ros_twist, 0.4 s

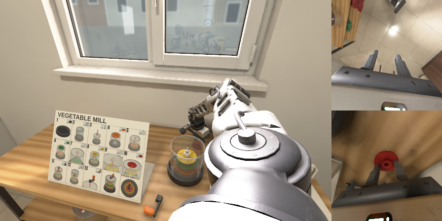R 225 -737 814, -11 -20 -97, 89 -46 0, 41. L 351 250 1138, 0 0 -100, -50 87 0, 49. Base. Head -62 29. Camera 83 -80 1375, 41 -77 -49, -88 -47 0

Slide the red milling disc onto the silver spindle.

right_twist: {linear: {x: -0.001, y: -0.001, z: -0.007}, angular: {x: 0.00, y: 0.00, z: 0.00}}
right_gripper: {position: 0.041}
left_twist: {linear: {x: 0.000, y: 0.000, z: 0.000}, angular: {x: 0.00, y: 0.00, z: 0.00}}
left_gripper: {position: 0.049}
cmd_vel: {linear: {x: 0.000, y: 0.000}, angular: {z: 0.000}}
head: {pan: 0.00, tilt: 0.00}
